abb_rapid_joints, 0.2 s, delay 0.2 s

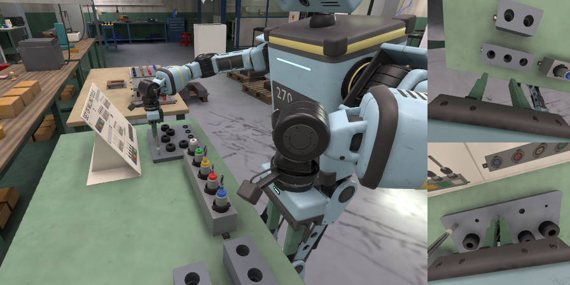R joints 81 52 -80 79 -101 81 -153, 520 -384 902, 0 0 -100, 0 -100 0, 7. L joints 131 76 -118 117 -84 87 -142, 378 401 1058, 0 0 -100, -1 -100 0, 46. Torso joints 499. Base. Camera 592 655 1413, -28 -83 -48, -95 32 1
T_ROB_R: MoveAbsJ [81.5,51.7,-80.3,78.9,-101.3,81.2,-152.7], vmax, fine, tool0;
T_ROB_R: g_MoveTo 7.0;
T_ROB_L: MoveAbsJ [131.2,76.2,-118.5,116.6,-84.1,86.9,-142.0], vmax, fine, tool0;
T_ROB_L: g_MoveTo 46.3;
Set_torso [498.7];
Set_base [0.0,0.0,0.0];

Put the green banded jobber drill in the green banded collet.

T_ROB_R: MoveAbsJ [85.4,52.7,-79.8,86.8,-99.8,86.4,-146.2], vmax, fine, tool0;
T_ROB_R: g_MoveTo 0.1;
T_ROB_L: MoveAbsJ [131.1,76.2,-118.6,116.5,-84.1,86.9,-142.1], vmax, fine, tool0;
Set_base [-0.1,0.1,0.0];
